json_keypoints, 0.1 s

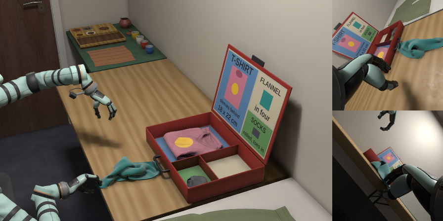R 513 -112 779, 74 0 -67, 67 14 73, 25, tips 12 21 104, 18 59 106, 3 58 106. L 623 102 948, 0 0 -100, -82 57 0, 35, tips 13 -16 105, 18 -63 105, 4 -63 105. Base. Camera 291 -1420 1882, 32 80 -51, 92 -38 -2
{"right": {"points": [423.9, -112.5, 859.8, 497.6, -115.3, 762.5, 527.6, -108.9, 795.5], "thumb": [12.4, 21.1, 104.4], "index": [17.6, 59.1, 105.8], "middle": [3.2, 58.3, 105.8]}, "left": {"points": [623.3, 101.8, 1067.6, 600.9, 117.3, 947.6, 645.8, 86.1, 947.6], "thumb": [13.1, -15.6, 104.6], "index": [17.6, -62.7, 105.3], "middle": [3.6, -63.1, 105.3]}, "base": [0.0, 0.0, 0.000]}

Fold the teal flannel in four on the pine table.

{"right": {"points": [421.6, -111.2, 857.6, 501.6, -113.7, 766.5, 524.2, -108.5, 793.1], "thumb": [12.4, 25.1, 104.5], "index": [17.6, 52.1, 104.8], "middle": [3.2, 52.7, 105.0]}, "left": {"points": [623.2, 101.5, 1067.7, 600.9, 117.1, 947.6, 645.7, 85.9, 947.7], "thumb": [12.9, -15.7, 104.5]}, "base": [-0.1, 0.2, 0.000]}
